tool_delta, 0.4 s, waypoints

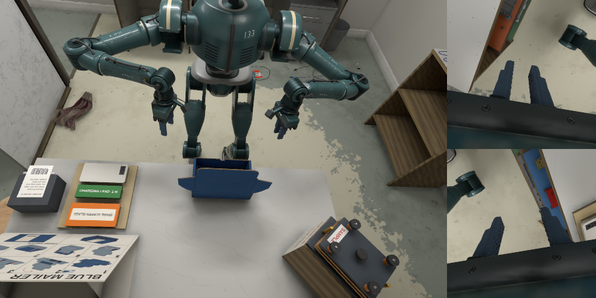R -135 770 559, -1 99 -14, -25 -14 -96, 56. L 296 771 561, 1 99 -14, -27 13 95, 24. Base. Camera 1687, 9 85 52, 99 -10 0

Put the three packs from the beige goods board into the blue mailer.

R500501501500500500500 L500500501500500500500 B548493540
